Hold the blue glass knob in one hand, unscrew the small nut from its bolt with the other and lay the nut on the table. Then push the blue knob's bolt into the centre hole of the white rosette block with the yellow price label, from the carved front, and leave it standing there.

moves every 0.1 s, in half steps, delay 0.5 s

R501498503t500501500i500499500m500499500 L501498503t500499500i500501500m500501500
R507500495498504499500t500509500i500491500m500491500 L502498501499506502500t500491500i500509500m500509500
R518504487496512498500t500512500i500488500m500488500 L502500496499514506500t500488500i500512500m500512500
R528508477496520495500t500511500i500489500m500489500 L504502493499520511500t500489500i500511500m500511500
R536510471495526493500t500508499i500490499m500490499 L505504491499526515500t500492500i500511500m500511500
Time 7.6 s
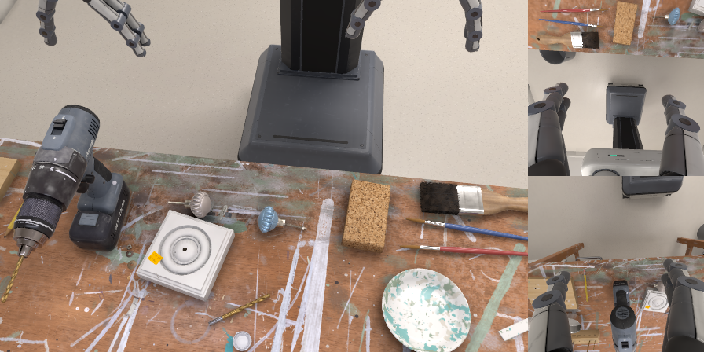C558 R433611384500600501599500484126t500425646i512574647m488574647e443558406 L547596365500600499401500515126t500575645i512426647m488426647e551546387

R538512466495530493500t500507500i500489500m500489500 L505504491498530517500t500493500i500511500m500511500
R542512463495532493500t500506500i500489500m500489500 L505504491497532519500t500494500i500511500m500511500
R545514463494532490500t500506500i500488500m500488500 L506504489494534520500t500494500i500511500m500511500
R545514463495532488500t500507500i500489500m500489500 L504504488492534519500t500494500i500511500m500511500
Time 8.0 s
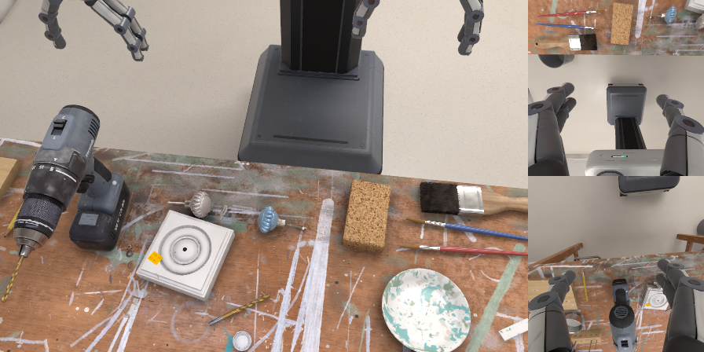C558 R436612382501600499598499479112t500435646i512564647m488564647e444558405 L547596364497600499402498521112t500565646i512436647m488436647e552546387

R543514462497532489500t500508500i500489500m500489500 L506504489492534519500t500493500i500511500m500511500
R543512462497534489500t500508500i500495500m500495500 L506504489492532519500t500492500i500511500m500511500
R542512463497534489500t500509500i500495500m500495500 L506506489490532519500t500491500i500512500m500512500
R544514464498532487500t500509500i500496500m500496500 L503506490488532518500t500491500i500512500m500512500
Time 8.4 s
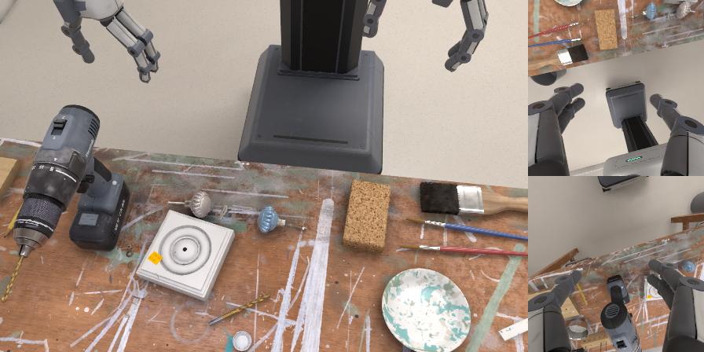C558 R444615375505600495591493459091t500443646i512551647m488551647e448561401 L548598362485599499410487542091t500557646i512448647m488448647e558548385

R541514465500532487500t500509500 L506504489488532518500t500491500i500512500m500512500
R541512465500532487500t500502499i500495499m500495499 L504504488487530520500t500491500i500513500m500513500
R539512464500532487500t500513498i500487498m500487498 L506506489485530519500t500489500i500512500m500512500
R539512464500532487500t500504500i500497500m500497500 L505506491485530519500t500488500i500506500m500506500
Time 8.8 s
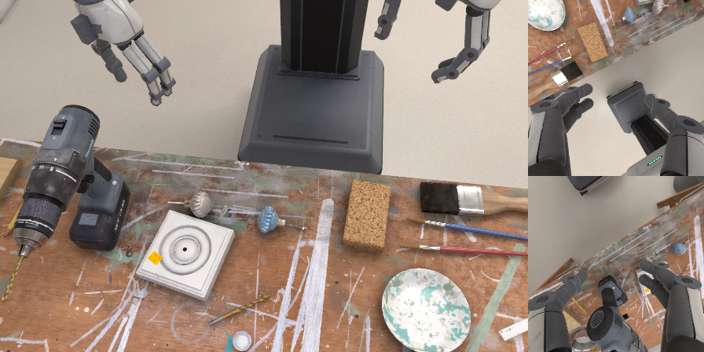C558 R453618366511599491578485439072t500452646i512541647m488541647e453564396 L548599359473596499425479562071t500549646i512461647m488461647e566550383

R539514464503532486500t500501500i500503500m500503500 L506504489483528520500t500487499i500505499m500505499
R541512465503532486500 L504506488483528520500t500487499
R538512466503532486500i500504500m500504500 L506506489481528519500t500495499i500506499m500506499
R538512466503532486500 L504506488480526521500t500487495i500512496m500512496
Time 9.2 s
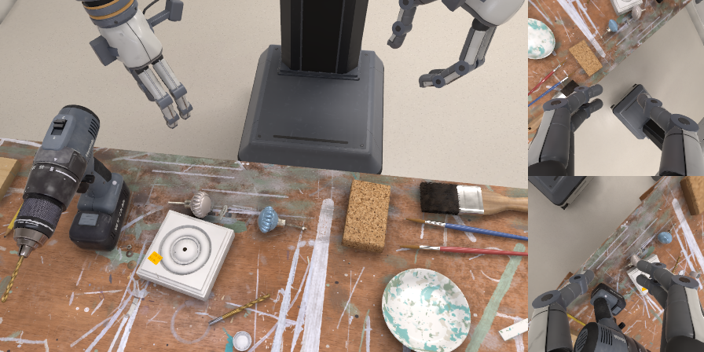C558 R461621359518598488560480423059t500460645i512536646m488536646e457567390 L549600356460591498444477579045t500538646i512476647m488476647e573554381

R540512467505532487500 L506506489478524520500t500497500i500501500m500501500
R540512467506532485500 L504506488478524520500t500488497i500506498m500506498
R538514466506532485500 L504504488476524519500t500503502i500493502m500493502
R539520464506530485500 L504506488476524519500t500503502
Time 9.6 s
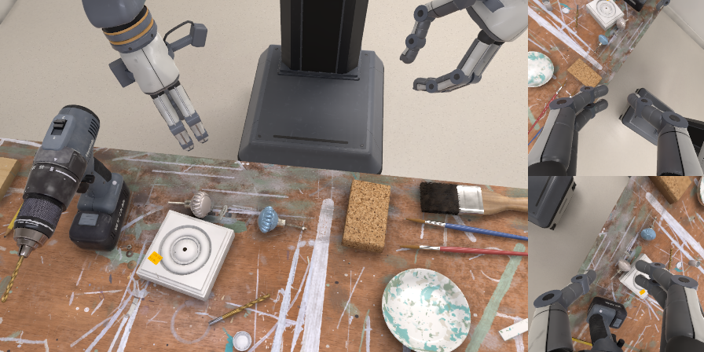C558 R470625351524596485539477411055t500463645i512535646m488535646e461570385 L549602354447585497465481591024t500523645i512482646m488482646e580559379

R543530466508528486500 L505508491475522521500i500494502m500494502
R543540466508526486500 L505506491474520520500
R540548471505520491500 L505506491475518518500
R533552481 L502504492478514516500
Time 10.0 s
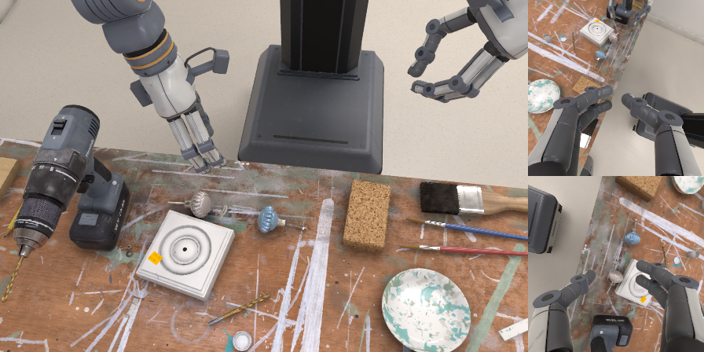C558 R478628344530594483515478404056t500463645i512536646m488536646e464574379 L550603351435576495484492598009t500514643i512488645m488488645e586564378

R524548490501504498500 L502504492482510513500
R517540493 L500500496485508510500
R510526494498500499500 L501500498490506506500
hold
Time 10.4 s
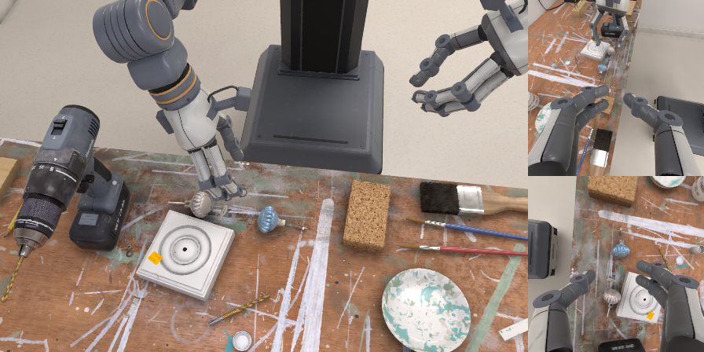C558 R487635336535592482494483402056t500463645i512536646m488536646e469580373 L551605348425566494499509600020t500519646i512482647m488482647e592571377

hold
hold
hold
R501496503
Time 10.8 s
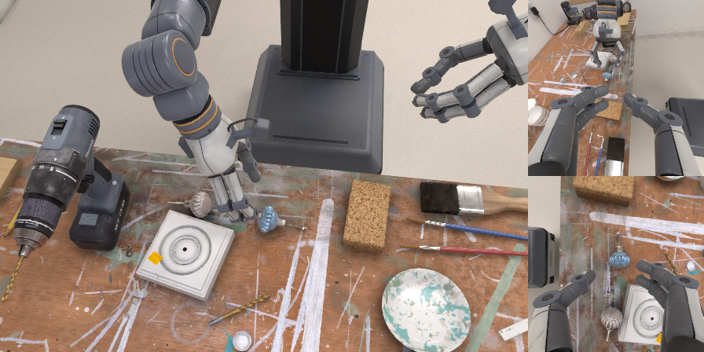C558 R491645333536592482491484402056t500463645i512536646m488536646e473589370 L551606346419558492505521598020t500519646i512482647m488482647e596576376

R500494504 L498494504
hold
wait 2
R506510494500502500500
R511526488
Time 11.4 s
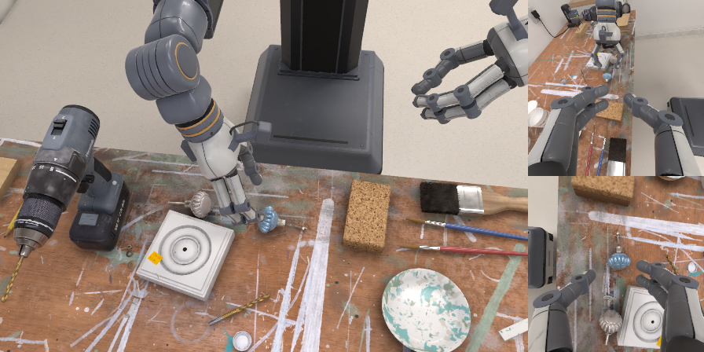C558 R492646333536592481491483402056t500463645i512536646m488536646e473591370 L551606346419558492506522597020t500519646i512482647m488482647e596576376

R515536485502502501500
R516536488
R514532491500502500500
R512526495
R507512499
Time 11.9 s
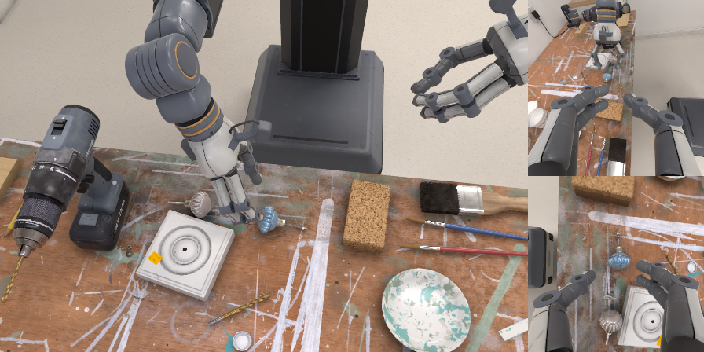C558 R492646333536592481491483402056t500463645i512536646m488536646e473591370 L551606347419558492506522597020t500519646i512482647m488482647e596576376

hold
R499498502
hold
Rt500504500i500496500m500496500
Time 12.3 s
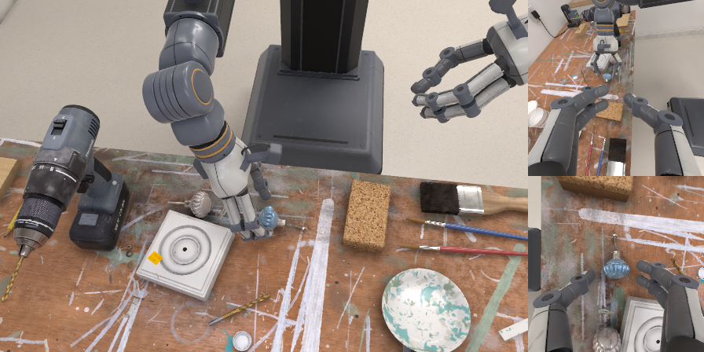C558 R495654330535592481490484402056t500463645i512536646m488536646e476597367 L551606347419558492506522597020t500519646i512482647m488482647e596576376

Rt500505500i500495500m500495500
hold
Rt500505500i500495500m500495500
Rt500505500i500496500m500496500
Ri500496500m500496500
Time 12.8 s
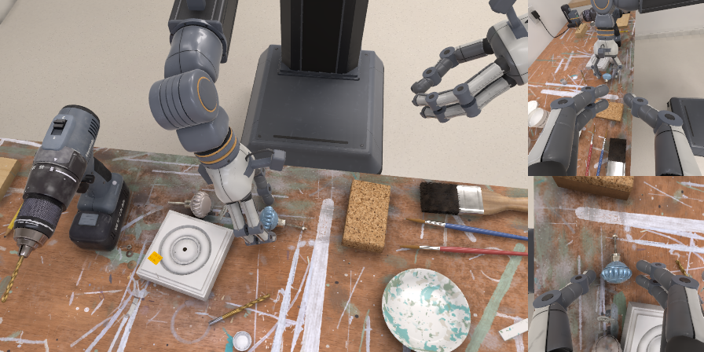C558 R496656330535592481490484402056t500463645i512536646m488536646e477599366 L551606347419558492506522597020t500519646i512482647m488482647e596576376

Rt500505500i500496500m500496500
Rt500504500i500496500m500496500
Rt500501500i500496500m500496500
Rt500499500i500501500m500496500
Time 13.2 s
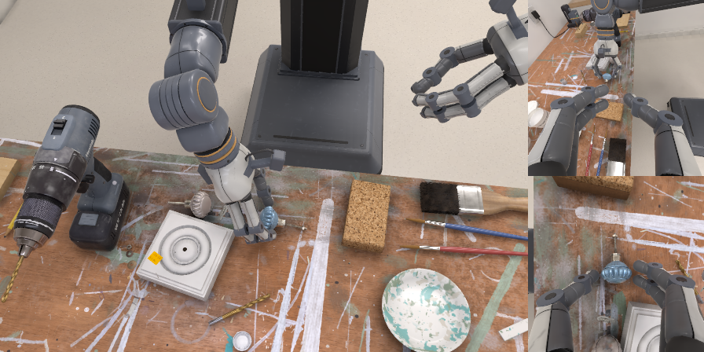C558 R496656330535592481490484402047t500468645i512531646m488531646e477599366 L551606347419558492506522597020t500519646i512482647m488482647e596576376

Ri500501500m500496500
Rt500506499i500496500
Rt500518495i500486497m500489497
Rt500521493i500485496m500487496
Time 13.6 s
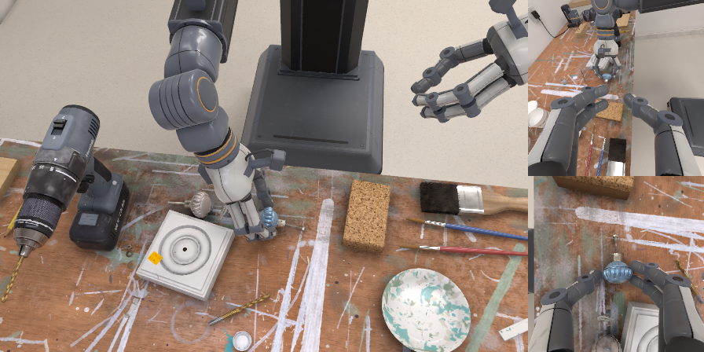C558 R496656330535592481490484402037t500472645i512527646m488527646e477599367 L551606347419558492506522597020t500519646i512482647m488482647e596576376

R501492503t500521492i500484495m500484495 L499498502499502502500
R501470503t500522491i500483494m500483494 L491504500498504504500
R501444503496500498500t500523492i500481494m500482494 L482510495494508506500
R500432509492496489500 L473514490491512509500
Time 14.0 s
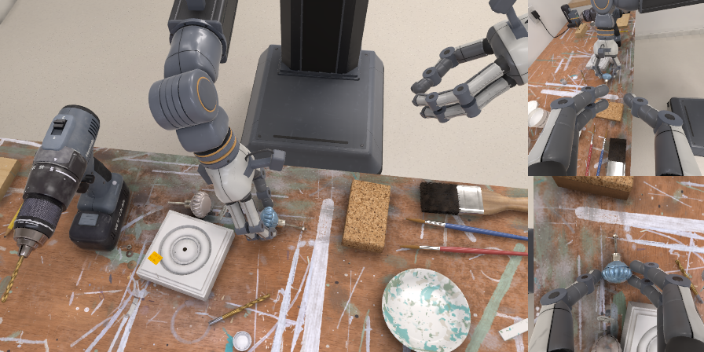C558 R496656330535592481490484402037t500472645i512527647m488524647e477599366 L551606347419558492506522597020t500519646i512482647m488482647e596576376

R498436517486494479500t500523491i500481494m500481493 L470516489490514510500
R498448521481494472500t500526489i500478493m500478492 L466520487489516512500
R499462522478494468500t500529487i500476491m500476491 L463524485486516513500
R501470523477494467500t500530486i500475491m500475490 L459526483485516515500
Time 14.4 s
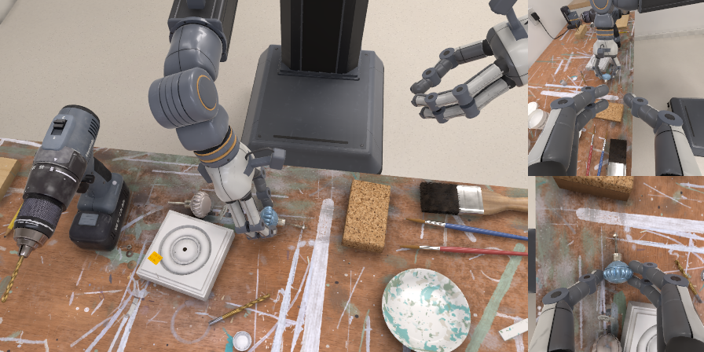C558 R496654330535592481490484402032t500475645i512525646m488523646e477598367 L550606346418557493507522597020t500519646i512482647m488482647e596577375

R499474524477496467500 L457526484485516515500
R500474525476498469500 L457528484485514515500
R501474523477498472500 L454528485485514515500
R500476521477500474500 L452528488488512514500
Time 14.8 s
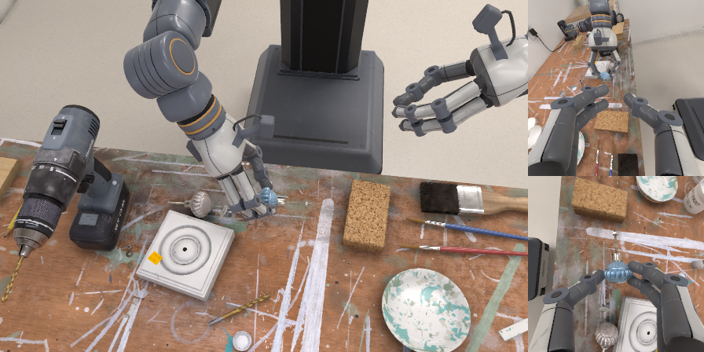C558 R496642332546585475490477403031t500476645i512524646m488523646e471591373 L544610344414551497514529595020t500519646i512482647m488482647e593583370

R500480518481502476500 L451524490489510512500
R501482516485502481500 L455520494492506507500
R502486513489500487500 L460514499
R501490507493500492500 L467510503499500502500
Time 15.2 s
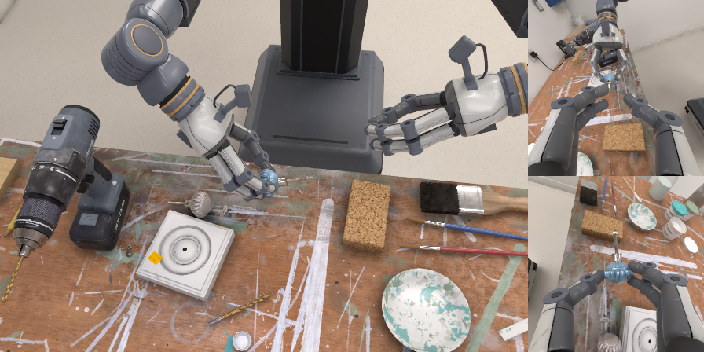C558 R497636336565567464486464408030t500476645i512524646m488523646e463595383 L535616340409542503521541589020t500519646i512482647m488482647e588593364

L472506506
L485504503
R501498503
hold
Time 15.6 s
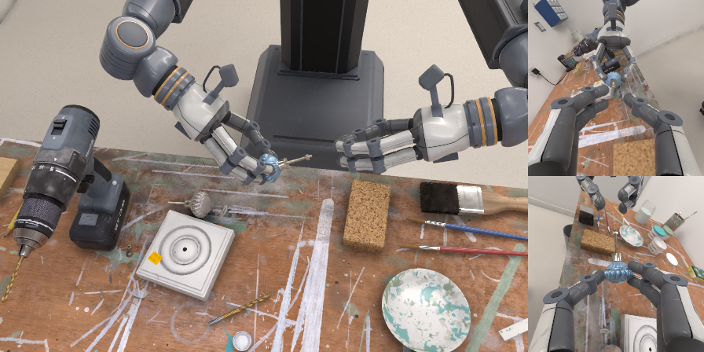C558 R497632340574550455479454414030t500476644i512524646m488523646e458600391 L526621337406534507524549584020t500519646i512482647m488482647e581601359

L501496503
hold
hold
hold
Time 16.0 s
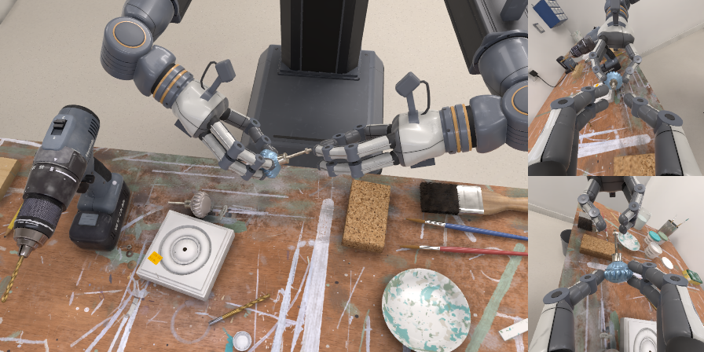C558 R497631340576546454477453415030t500476644i512524646m488523646e458602393 L520623338406534507524550584020t500519646i512482647m488482647e577603359

R504498502
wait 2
R499496502
hold
L500496504478508499500
L497498505436520500500
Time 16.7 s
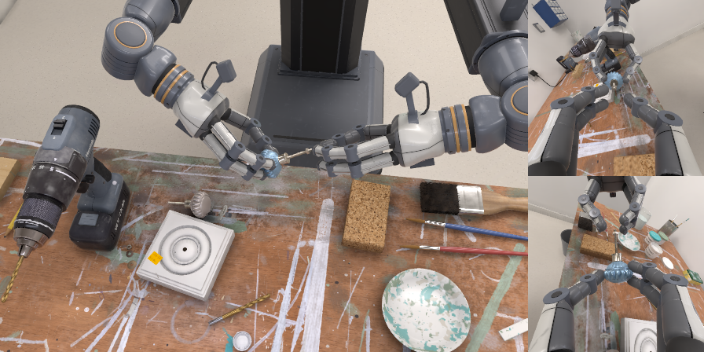C558 R497631340576546454477453415030t500476644i512524646m488523646e458602393 L520623338406534507524550584020t500519646i512482647m488482647e577603359

L494498508404532501500
L492500507391536501500
L492500507391538501500
L493500505392538499500
L494500503393540497500
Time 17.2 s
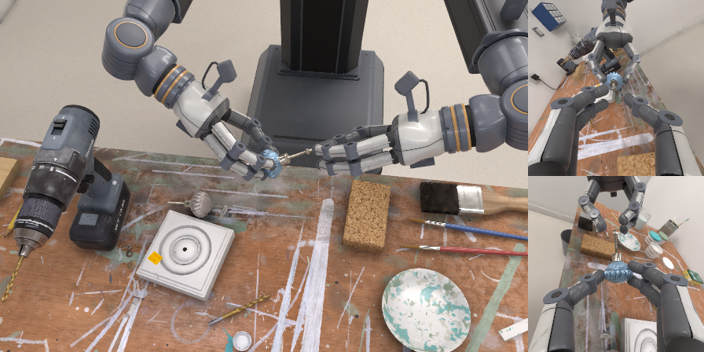C558 R497631340576546454477453415030t500476644i512524646m488523646e458602393 L520623338406535506527558577020t500519646i512482647m488482647e577603360

L494500503393540497500
L494500503394542496500
L495498502392542495500
L493498501393544493500
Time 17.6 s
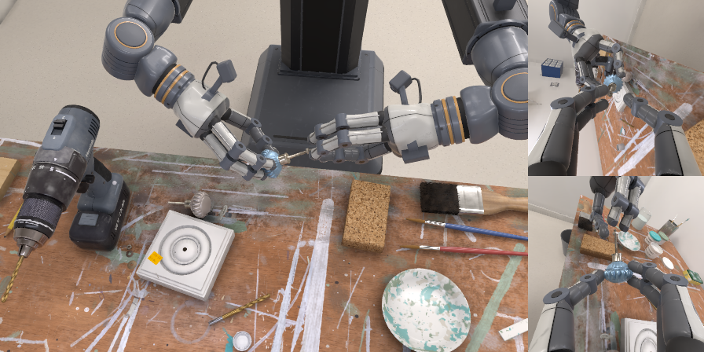C558 R497631340576546454477453415030t500476644i512524646m488523646e458602393 L518624339407538503538592509020t500519646i512482647m488482647e575602363

L493498501395544494500
L494498499417536494500
L497496501456520497500
L499496502488506498500
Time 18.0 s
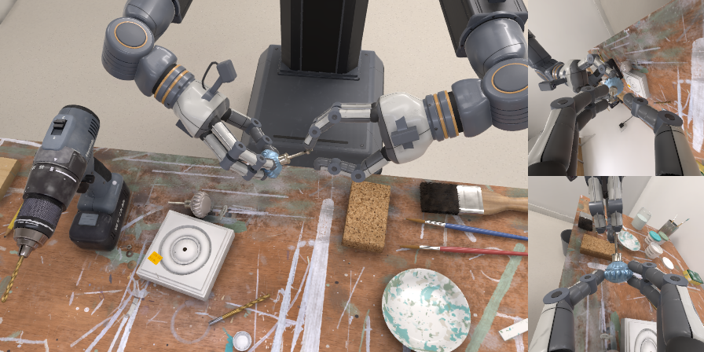C558 R497631340576546454477453415030t500476644i512524646m488523646e458602393 L517625339409542499532569435020t500519646i512482647m488482647e573601365

L501496503498500499500
hold
hold
L499498502t500497499i500502499m500502499
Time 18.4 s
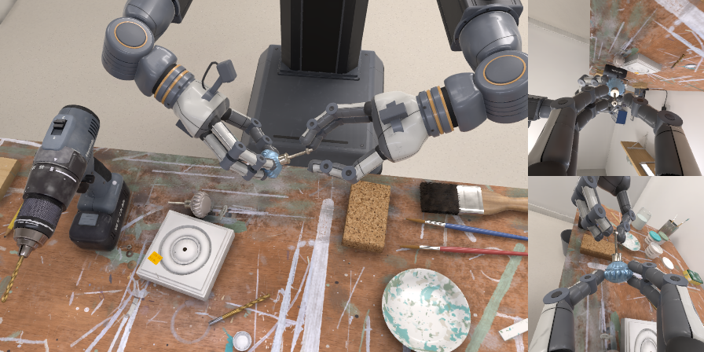C558 R497631340576546454477453415030t500476644i512524646m488523646e458602393 L516625339410544496511513401020t500519646i512482647m488482647e571599367

L499496502501500503500t500490497i500507498m500507498
Rt500529487m500474489 L498496504t500496499i500503499m500503499
L499496502501498503500t500490497i500508498m500508498
Lt500500501i500500501m500500501
Lt500504501i500498501m500498501
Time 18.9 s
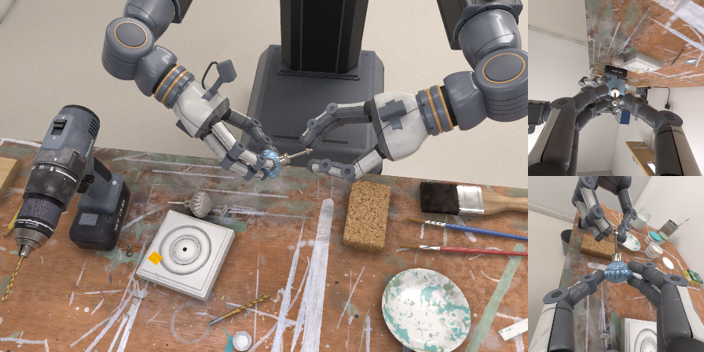C558 R497631340576546454477453415030t500476644i512524646m488523646e458602393 L516625339411545496510511401020t500519646i512482647m488482647e571599367

L501498503t500506502
hold
hold
hold
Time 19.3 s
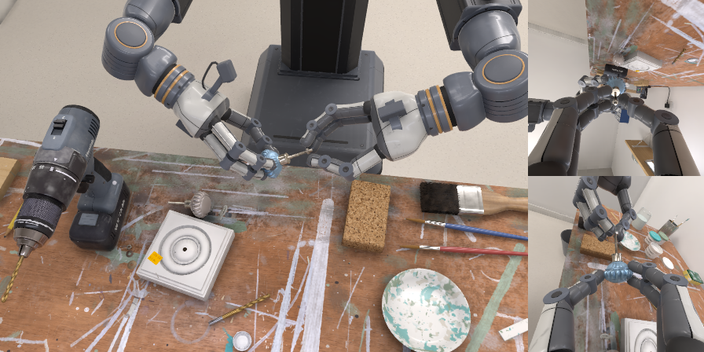C558 R497631340576546454477453415030t500476645i512524646m488523646e458602393 L515625339410543496510511401005t500511643i512488645m488488645e571599367

Lt500496500i500504500m500504500
hold
Lt500496500i500504500m500504500
Lt500496500i500504500m500504500
Lt500496500i500504500m500504500
Lt500496500i500504500m500504500
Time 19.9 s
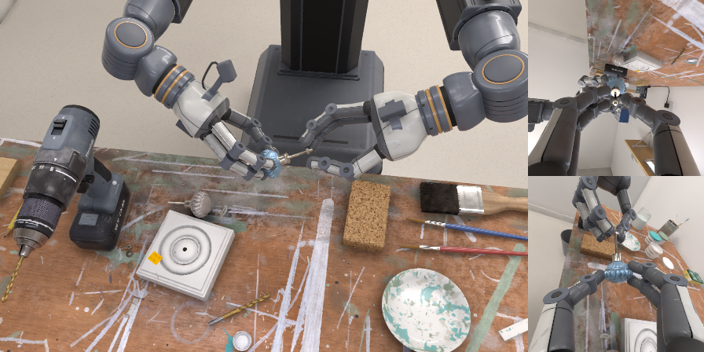C558 R497631340576546454477453415030t500476645i512524646m488523646e458602393 L515625339410543496510512401013t500516645i512485646m488485646e571599367

Lt500501500i500504500m500499500
Lt500499500i500502500m500501500
Lt500496498i500501499m500504498
Lt500493497i500503498m500507498
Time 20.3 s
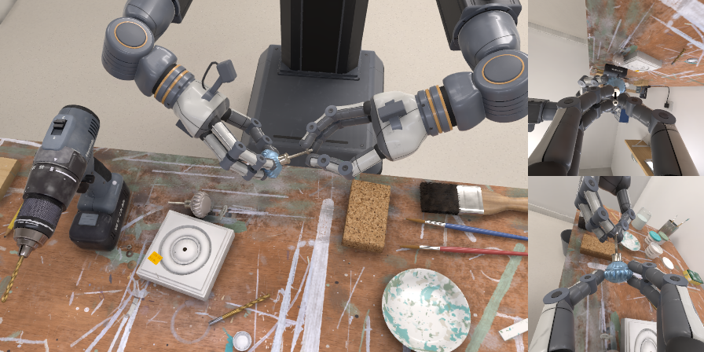C558 R497631340576546454477453415030t500476645i512524646m488523646e458602393 L515625339410543496510512401004t500510645i512490646m488489646e571599367

Lt500491496i500504498m500508497
hold
L500496504522490501500t500493497m500508497
L499496506563470502500
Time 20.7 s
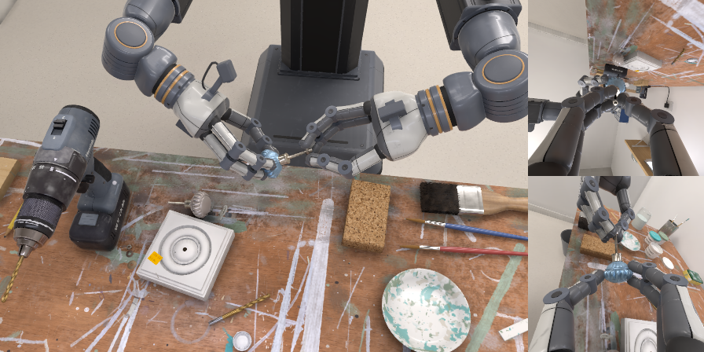C558 R497631340576546454477453415030t500476645i512524646m488523646e458602393 L516625339410543496510512401001t500510646i512494646m488489647e571599367

L499494506596456503500
L499494506606450504500
L499494506608448505500
L497492505609448504500
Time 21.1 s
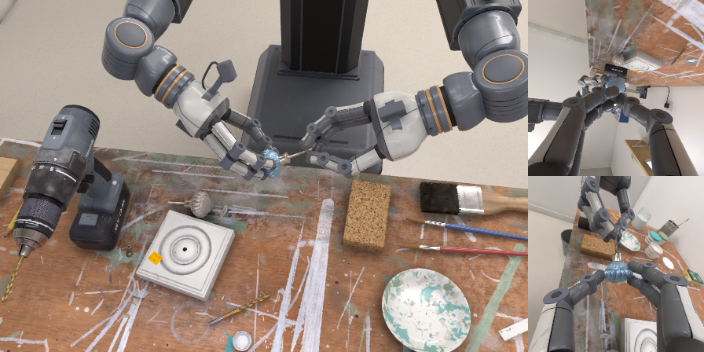C558 R497631340576546454477453415030t500476645i512524646m488523646e458602393 L515625339410543496511512401000t500507645i512496645m488490647e571599367

L498492504609448504500
L497492501609448504500
L497492501609448504500
L498490499609448504500
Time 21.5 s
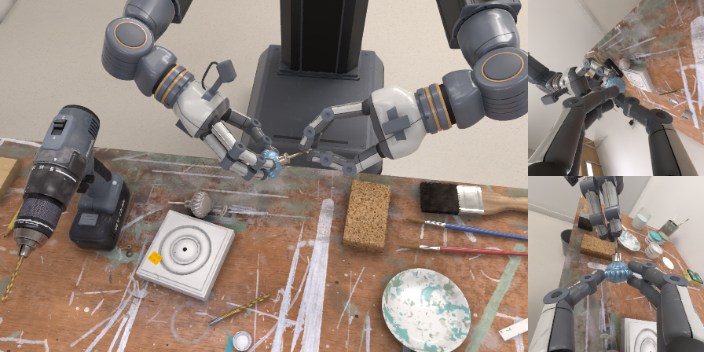C558 R497631340576546454477453415030t500476645i512524646m488523646e458602393 L515624340410543496535568436000t500507644i512497645m488490647e571599367

L498492499609448504500
L499492497609448504500
L500494496609448504500t500494498m500509496
L500494496607448503500
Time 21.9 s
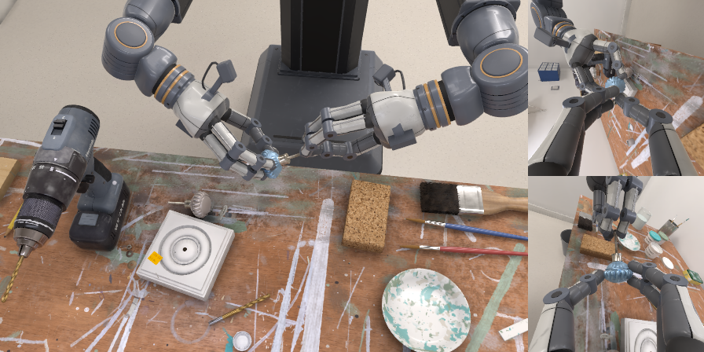C558 R497631340576546454477453415030t500476645i512524646m488523646e458602393 L515623340410543496542589516000t500507644i512497645m488490647e570598368

L500496496606446504500
L500498496608446505500
L502500496609448504500
L502500496609448504500
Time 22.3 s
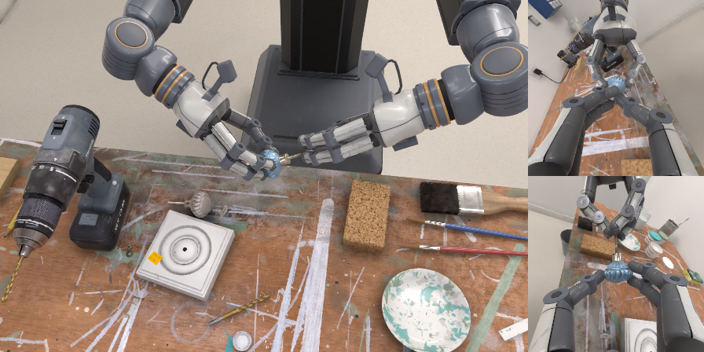C558 R497631340575546454477453415030t500476645i512524646m488523646e458602393 L514622339410543496521550584000t500507645i512497645m488490647e570597367

L502500496609448504500
L504502497608448505500
L503502499608448505500
L504502502609448504500
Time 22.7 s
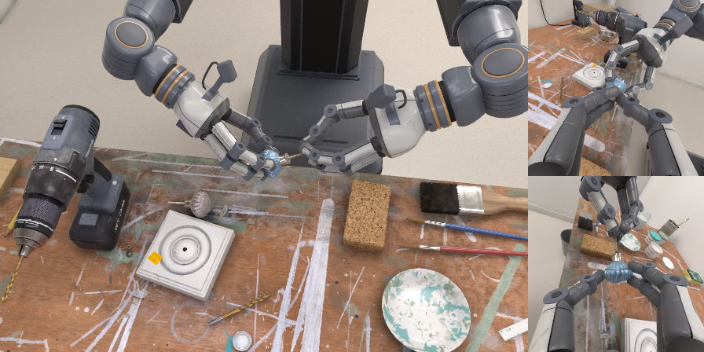C558 R497631340575547454477453415030t500476645i512524646m488523646e458602393 L514622338410543496484477596000t500507645i512497645m488491647e570597367

L504502502609448504500
L504504502609448504500
L503502504609448504500
L503502506609448504500
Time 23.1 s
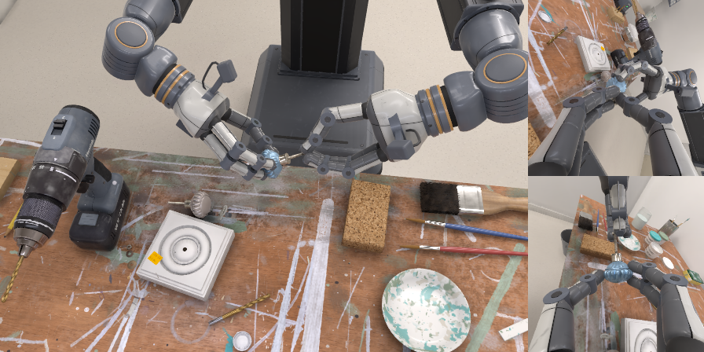C558 R497631340576547454477453415030t500476645i512524646m488523646e458602393 L515623337410543496460419543000t500508645i512497645m488491647e570597365

L502500508609448504500
L502500508609448504500
L501500507585460502500
L500498504545478501500
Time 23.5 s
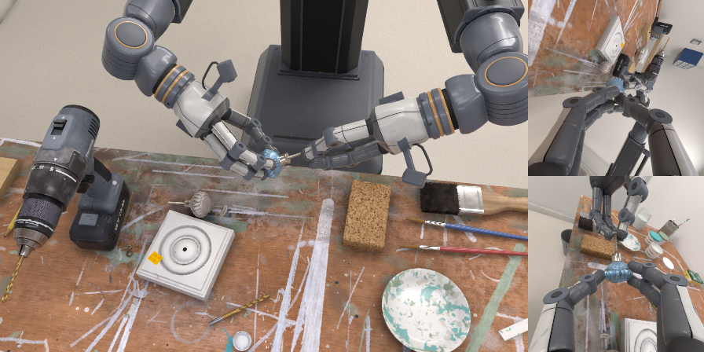C558 R497631340576547454477453415030t500476645i512524646m488523646e458602393 L515624337410543496462416460000t500508645i512497645m488491646e571598365

hold
hold
hold
Lt500497499m500504499
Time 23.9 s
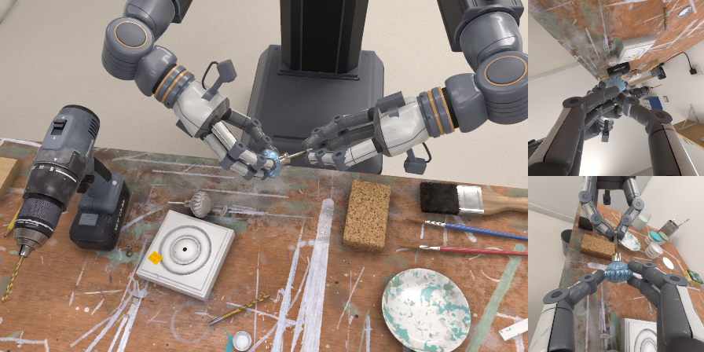C558 R497631340576546454477453415030t500476645i512524646m488523646e458602393 L516624338410543496490470405000t500508645i512497645m488491646e571599366

L501498503497502501500t500501500i500501500m500501500
L502498501487506500500t500502500i500498500m500499500
L500496500471514498500t500503500i500497500m500497500
L499494497437530498500t500503499i500495500m500496499
L499494497406546498500t500505500i500493501m500495500
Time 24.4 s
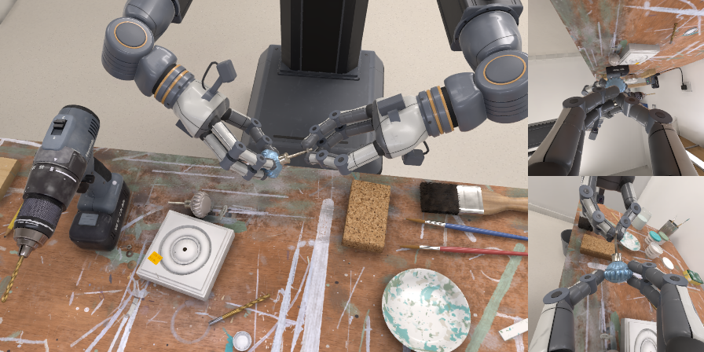C558 R497631340576546454477453415030t500476645i512524646m488523646e458602393 L516624338410543496495481402000t500508645i512497645m488491646e571599367

L499494497389552495500i500493501m500497500
L498492499385554495500i500494501m500499500
L497492501385554495500i500496501
L497492501385556495500t500501500
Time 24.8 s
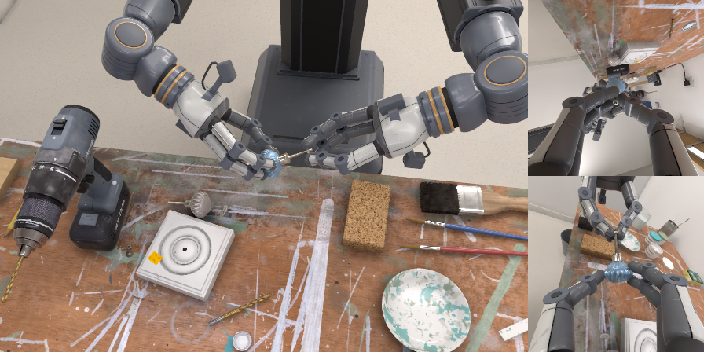C558 R497631340576546454477453415030t500476645i512524646m488523646e458602393 L516624338410543496491471405001t500510646i512496645m488489647e571599366

Rt500528488i500475490m500473488 L497492501385556495500i500498501
L496490503385556495500
L497492505386554498500
L499492506386554498500
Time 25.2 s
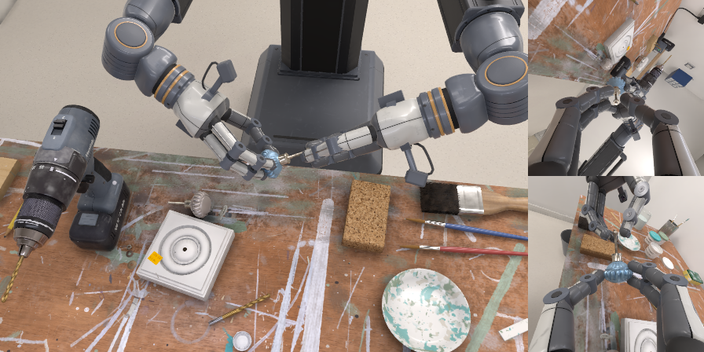C558 R497631340576546454477453415030t500476645i512524646m488523646e458602393 L515624337410543496463419454011t500515646i512488645m488485647e571598365

L499494506385554495500
L499494506385556495500
L500496509385556495500
L502498510385556495500
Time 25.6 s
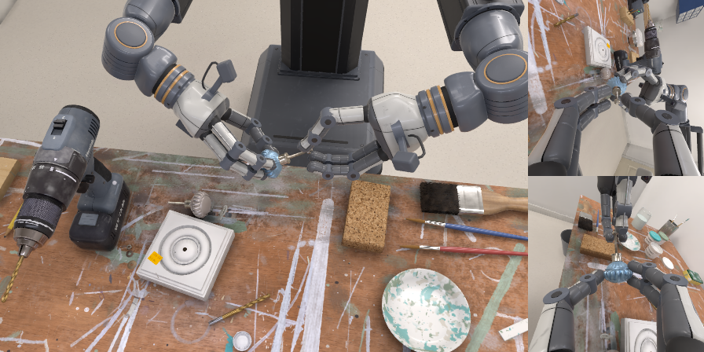C558 R497631340576546454477453415030t500476645i512524646m488523646e458602393 L515623337410544496459419541013t500515646i512486646m488486647e570597365

L502498510385554495500
L501500507386554496500
L502502505386556496500
L503502504385556495500
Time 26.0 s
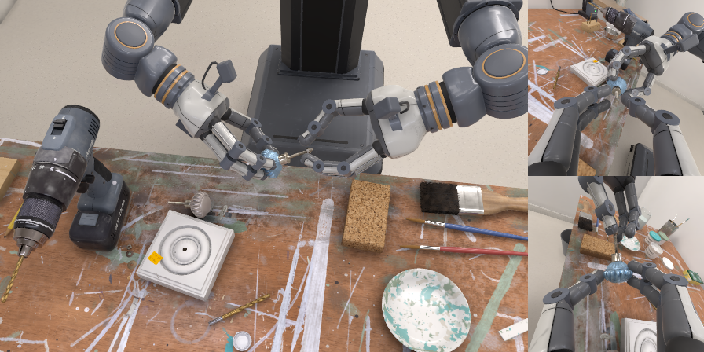C558 R497631340576546454477453415030t500476645i512524646m488523646e458602393 L514622338410543496485479597013t500516646i512486647m488486647e570597366

L503502504385556495500
L503502504385554495500
L504502502385554495500
L504502502385556495500
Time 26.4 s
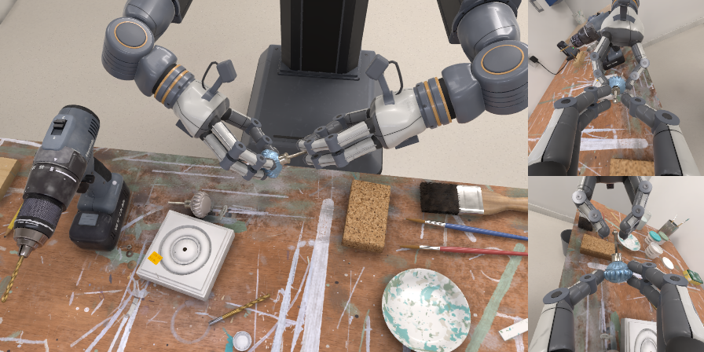C558 R497631340576546454477453415030t500476645i512524646m488523646e458602393 L515622340410543496523555581013t500516646i512486647m488486647e570597368

L503502499385556495500
L502502496386556496500
L502502496386554496500
L502500496391552496500
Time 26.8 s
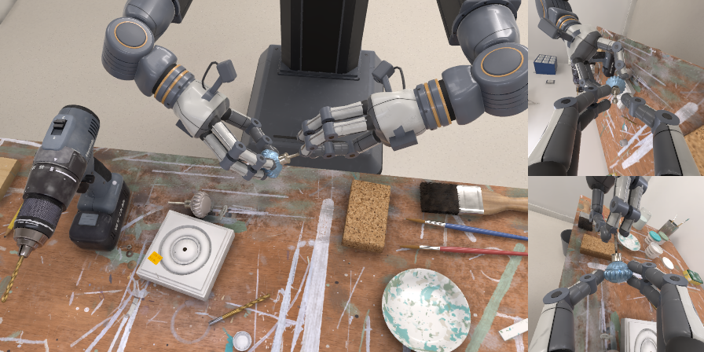C558 R497631340576546454477453415030t500476645i512524646m488523646e458602393 L515623340410544496543590504013t500516646i512486647m488486647e570598368

L501498498428534498500
L500496500471514498500
hold
hold
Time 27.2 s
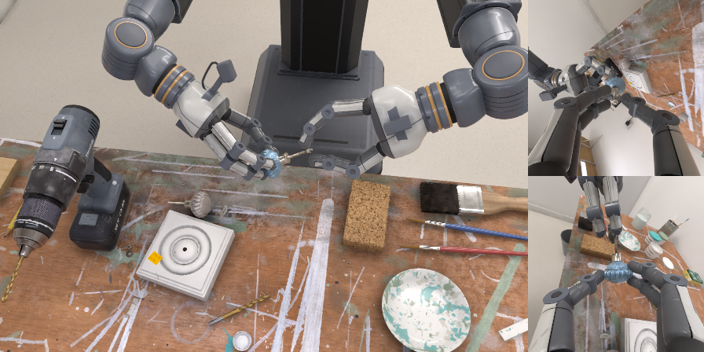C558 R497631340576546454477453415030t500476645i512524646m488523646e458602393 L516624339410543496531558425013t500516646i512486647m488486647e571599367

L501498503t500496500i500504500m500504500
Lt500495500i500505500m500505500
L500498504t500495500i500505500
Lt500495500i500505500m500505500
